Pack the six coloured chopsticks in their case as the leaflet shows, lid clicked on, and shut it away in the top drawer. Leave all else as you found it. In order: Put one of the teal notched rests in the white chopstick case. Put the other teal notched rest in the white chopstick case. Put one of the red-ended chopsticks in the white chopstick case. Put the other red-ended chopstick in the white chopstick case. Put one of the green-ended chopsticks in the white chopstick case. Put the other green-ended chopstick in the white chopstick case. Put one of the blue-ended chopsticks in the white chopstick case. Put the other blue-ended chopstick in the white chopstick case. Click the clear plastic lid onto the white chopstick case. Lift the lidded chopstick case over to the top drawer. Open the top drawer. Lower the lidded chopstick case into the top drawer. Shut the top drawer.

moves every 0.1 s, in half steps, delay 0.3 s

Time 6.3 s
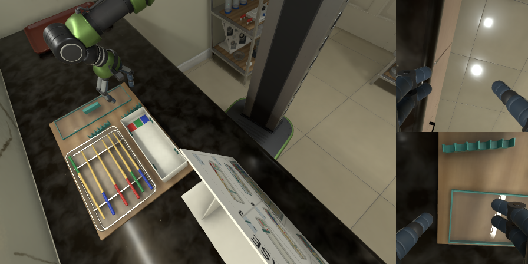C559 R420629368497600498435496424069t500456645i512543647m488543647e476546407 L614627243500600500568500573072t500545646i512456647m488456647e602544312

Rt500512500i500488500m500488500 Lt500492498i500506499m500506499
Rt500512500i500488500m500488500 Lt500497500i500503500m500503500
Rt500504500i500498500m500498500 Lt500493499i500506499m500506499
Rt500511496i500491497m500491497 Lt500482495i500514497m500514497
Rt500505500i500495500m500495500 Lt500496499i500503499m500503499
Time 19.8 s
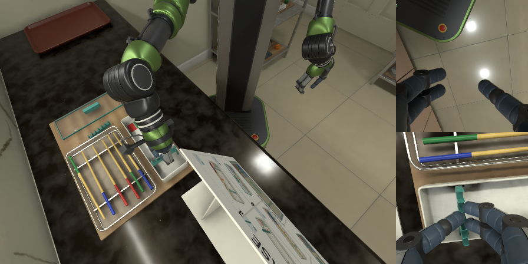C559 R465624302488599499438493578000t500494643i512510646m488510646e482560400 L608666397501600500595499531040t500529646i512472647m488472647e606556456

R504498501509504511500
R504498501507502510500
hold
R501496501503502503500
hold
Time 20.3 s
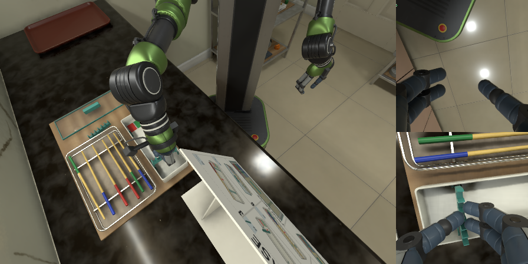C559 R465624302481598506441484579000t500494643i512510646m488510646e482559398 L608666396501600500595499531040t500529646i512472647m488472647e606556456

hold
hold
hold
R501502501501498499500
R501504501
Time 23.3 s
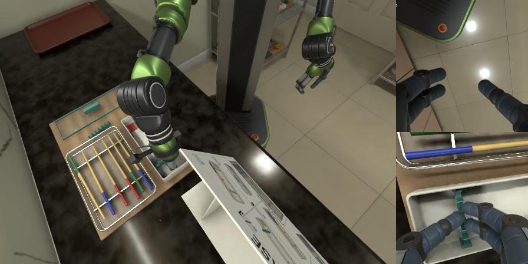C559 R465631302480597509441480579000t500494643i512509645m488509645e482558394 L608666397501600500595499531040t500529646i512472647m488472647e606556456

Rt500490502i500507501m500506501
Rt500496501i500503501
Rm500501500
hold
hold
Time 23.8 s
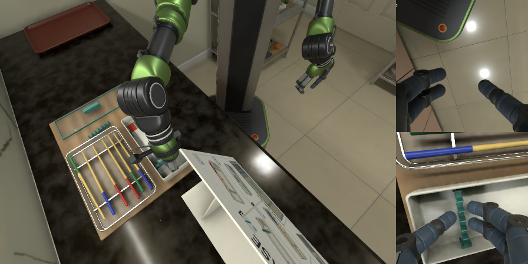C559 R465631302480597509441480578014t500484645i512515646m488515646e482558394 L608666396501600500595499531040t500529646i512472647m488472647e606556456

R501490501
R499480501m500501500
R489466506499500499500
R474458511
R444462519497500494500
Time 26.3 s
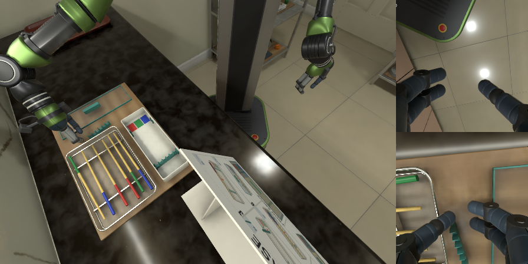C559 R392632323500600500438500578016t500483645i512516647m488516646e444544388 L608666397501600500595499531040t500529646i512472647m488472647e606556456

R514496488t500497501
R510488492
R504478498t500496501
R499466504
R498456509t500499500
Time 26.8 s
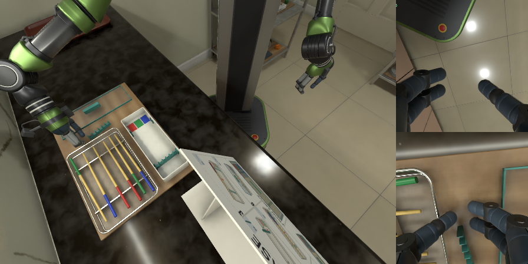C559 R393633321500600500438500578014t500484645i512516647m488516646e443543386 L608666397501600500595499531040t500529646i512472647m488472647e606556456

R498458509t500501500
R499466507
hold
R501490501
hold
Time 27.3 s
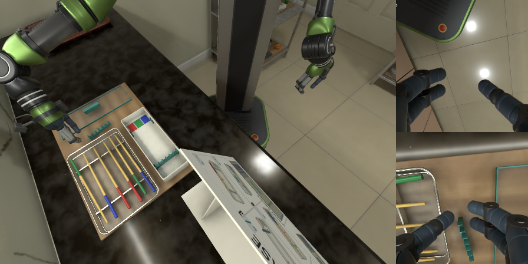C559 R393626322500600499438500578017t500482646i512516647m488516646e446546388 L608666397501600500595499531040t500529646i512472647m488472647e606556456

hold
hold
hold
hold
R503496503
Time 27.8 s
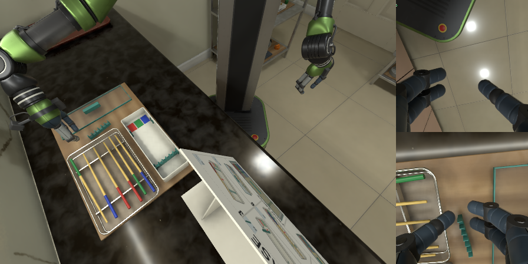C559 R393625321500600500438500578016t500483646i512516647m488516646e446546389 L608666396501600500595499531040t500529646i512472647m488472647e606556456

hold
hold
hold
R509496508500498500500
R518496513501494501500
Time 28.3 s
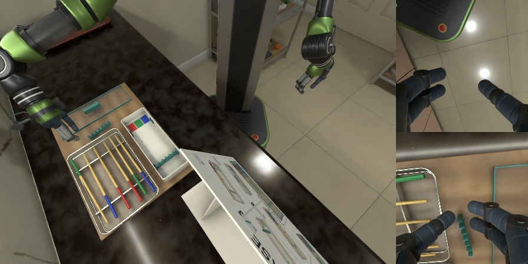C559 R393625322500600500438500578016t500483646i512516647m488516646e446546389 L608666397501600500595499531040t500529646i512472647m488472647e606556456

R532496524503490503500
R544496532504486504500
R553498537506484505500
R553498537506484505500
R544498532506486505500
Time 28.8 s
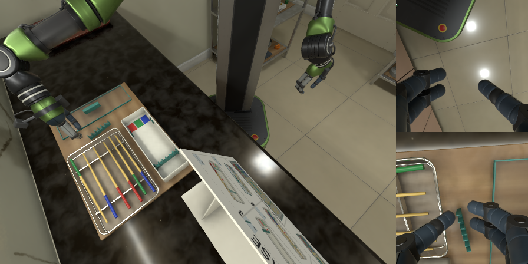C559 R396624324499600501435499576016t500483646i512516647m488516646e449548391 L608666397501600500595499531040t500529646i512472647m488472647e606556456

R532498524504490504500
R519498515
hold
hold
hold
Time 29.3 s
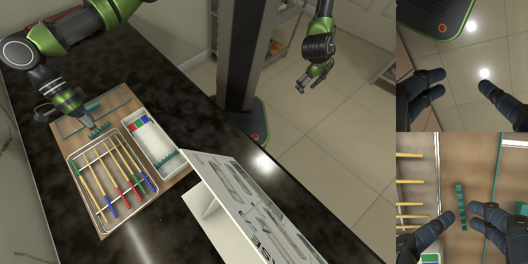C559 R405624331495600504428493569016t500483646i512516647m488516646e458554397 L608666397501600500595499531040t500529646i512472647m488472647e606556456

R499504501501498499500
R499510501
R497520500
R496526499500498500500
R496530499500496500500
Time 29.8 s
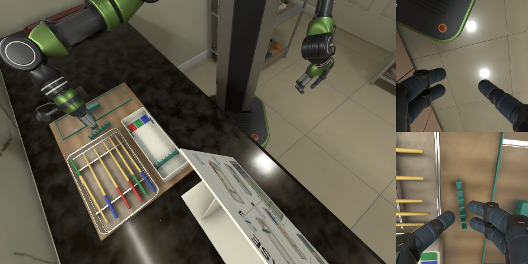C559 R405625331495600505427493568016t500483646i512516647m488516646e459555397 L608666397501600500595499531040t500529646i512472647m488472647e606556456

R497528500
R500526500
R500520500
R501514501
R503510503
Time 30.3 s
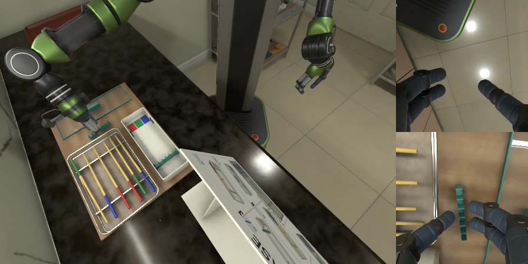C559 R405631330496600505426493567016t500483646i512516647m488516646e457553395 L608666397501600500595499531040t500529646i512472647m488472647e606556456

hold
R501502501
R501500501
Rt500505500i500495500m500495500
hold
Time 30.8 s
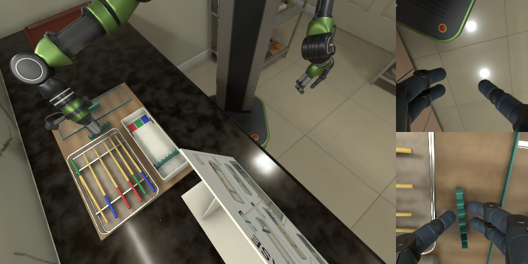C559 R404634330495600505426493566015t500484645i512516647m488516646e456553395 L608666397501600500595499531040t500529646i512472647m488472647e606556456

Rt500505500i500494500m500495500
Rt500505500i500494500m500495500
Rt500505500i500494500m500495500
Rt500500499i500499499m500498500
Rt500505497i500495497m500497498
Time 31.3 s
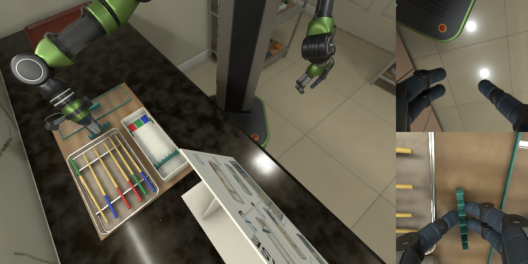C559 R404634330495600505426493566005t500488646i512511647m488512647e456553394 L608666397501600500595499531040t500529646i512472647m488472647e606556456

Rt500509495i500493496m500495497
Rt500512494i500491496m500493496
Rt500511495m500493497
hold
Rt500510496
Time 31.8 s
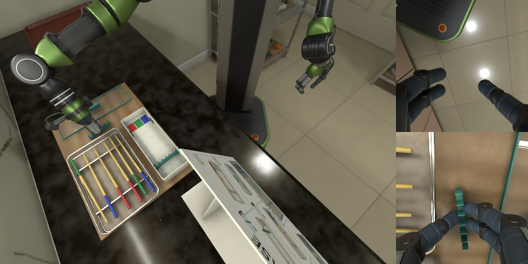C559 R404634330495600505426493566002t500490645i512509647m488510646e456553394 L608666397501600500595499531040t500529646i512472647m488472647e606556456

hold
hold
R501490501
R501478501
R503460503
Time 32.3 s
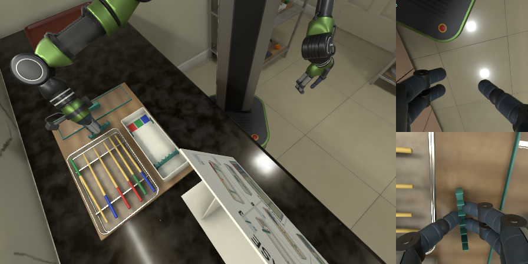C559 R404634330495600505426493566002t500490645i512509647m488509646e456553394 L608666397501600500595499531040t500529646i512472647m488472647e606556456

R506446503
R524444503499504501500
R545450504496506502500
R581464506494510503500
R608476507495514506500
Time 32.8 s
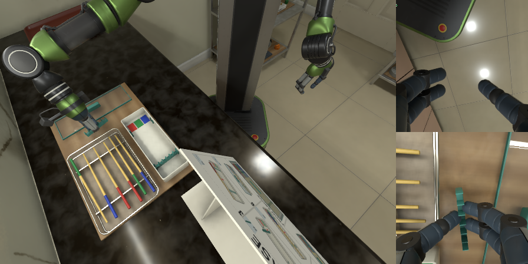C559 R405627330495600505426493567002t500490645i512509647m488509646e457553396 L608666397501600500595499531040t500529646i512472647m488472647e606556456

R629486507493516507500
R635490507492518509500
R622496506492516509500
R602502507493514507500
R568508506
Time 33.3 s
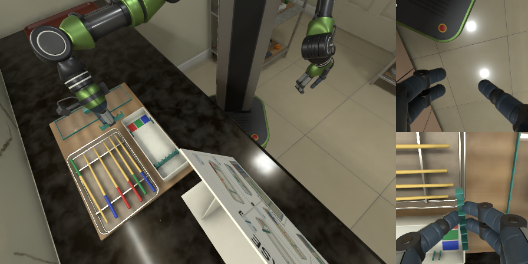C559 R424621331492600502432493573002t500490645i512509647m488509646e472560406 L608666397501600500595499531040t500529646i512472647m488472647e606556456

R538510503
R516508501
hold
hold
hold
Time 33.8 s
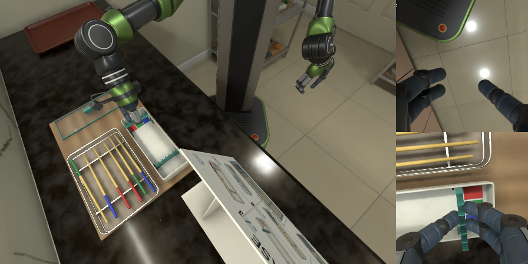C559 R441622332487599499438493578002t500490645i512509647m488509646e484563418 L608666397501600500595499531040t500529646i512472647m488472647e606556456

hold
hold
hold
R499500501
hold
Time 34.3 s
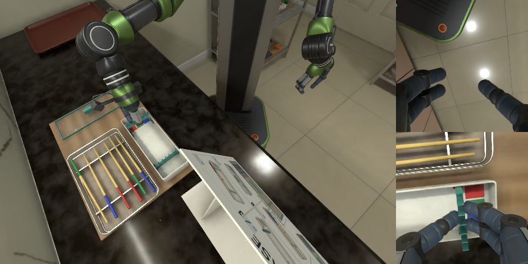C559 R441623332488599499438493578002t500490645i512509647m488509646e484563418 L608666397501600500595499531040t500529646i512472647m488472647e606556456

hold
hold
R501500501497502503500
R503504500
R504508501496500504500
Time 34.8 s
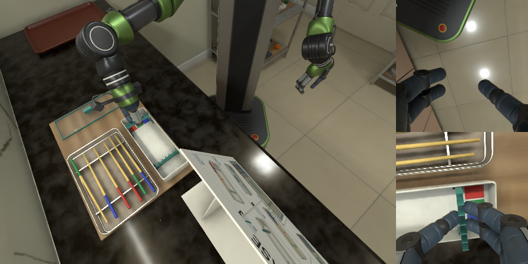C559 R441623332488599499438493578002t500490645i512509647m488509646e484563418 L608666397501600500595499531040t500529646i512472647m488472647e606556456

R503510500
R503510503497500503500
R503510503
R504506504
R504504504
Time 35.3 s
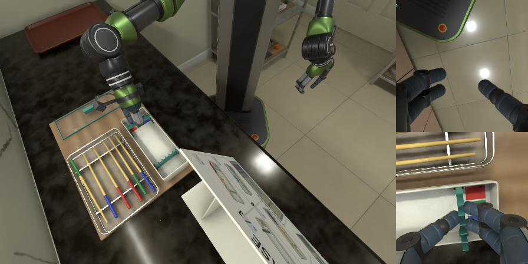C559 R441624331486599497439493579002t500490645i512509647m488509646e485563419 L608666397501600500595499531040t500529646i512472647m488472647e606556456

hold
R501500501
Rt500509497i500490496m500492497
hold
hold
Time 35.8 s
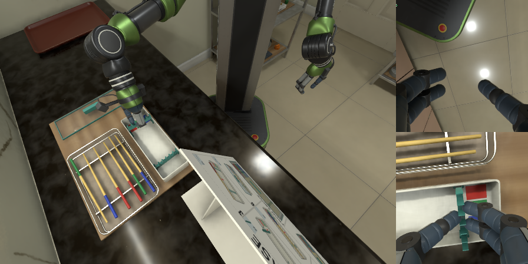C559 R442625332485599497439493579002t500490645i512509647m488509646e486563420 L608666397501600500595499531040t500529646i512472647m488472647e606556456

hold
hold
R500502503500498497500
R500504503498498496500
R500508503
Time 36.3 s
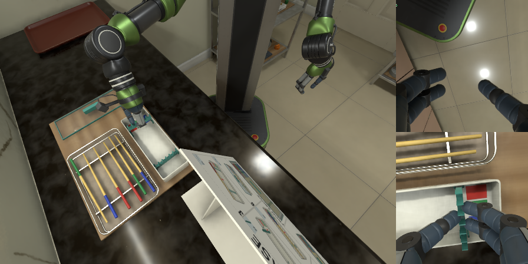C559 R442626332485599497439493579002t500490645i512509647m488509646e486563420 L608666397501600500595499531040t500529646i512472647m488472647e606556456

R500512503
R499512501
R499512501
R500512500
R500512500
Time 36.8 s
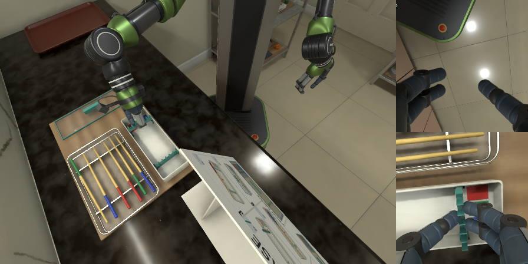C559 R442627332487599496438495578002t500490645i512509647m488509646e485563420 L608666397501600500595499531040t500529646i512472647m488472647e606556456

R500512500
R500512500
R500512503
R500512503
R500514503
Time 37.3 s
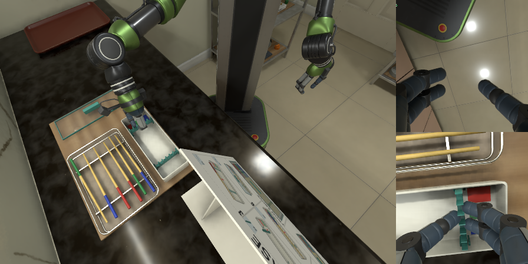C559 R442630332487599496438495578002t500490645i512509646m488509646e485563419 L608666397501600500595499531040t500529646i512472647m488472647e606556456

R500514500
R500512500
R501508501
R501498501
hold
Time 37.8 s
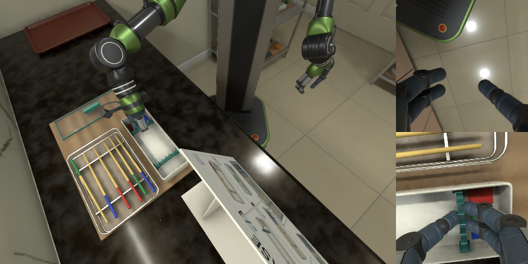C559 R442633332487599496438495578002t500490645i512509647m488509646e485563419 L608666397501600500595499531040t500529646i512472647m488472647e606556456

hold
hold
hold
hold
Rt500508497i500493497m500495498
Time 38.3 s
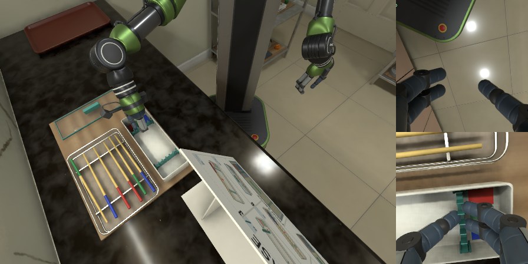C559 R442633332487599496438495578001t500490645i512509647m488509646e485563419 L608666397501600500595499531040t500529646i512472647m488472647e606556456

R501500501t500503499i500497499m500498499
Rt500499500i500501500m500501500
Rt500498500i500502500m500502500
Rt500497500i500503500m500503500
Rt500496500i500504500m500504500
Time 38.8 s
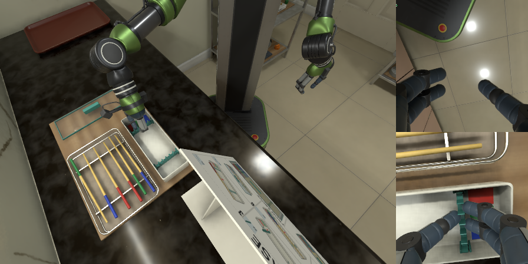C559 R442633332487599496438495578003t500490645i512509647m488510646e485563419 L608666397501600500595499531040t500529646i512472647m488472647e606556456

Rt500496500i500505500m500504501
hold
Ri500502500
hold
hold
